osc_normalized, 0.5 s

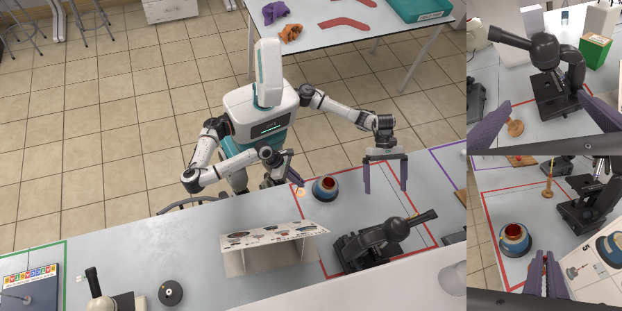R 434 -1 208, 47 51 -72, 74 -67 0, 7. L 636 235 317, 73 -27 -63, -35 -94 0, 128. Base. Camera 893 -500 1449, -49 20 -85, 42 91 -3

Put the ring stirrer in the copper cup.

[0.093, 0.478, 0.076, -0.002, 0.007, 0.029, 1.00, 0.000, 0.000, 0.000, 0.000, 0.000, 0.000, -1.00, 0.000, 0.000, 0.000]
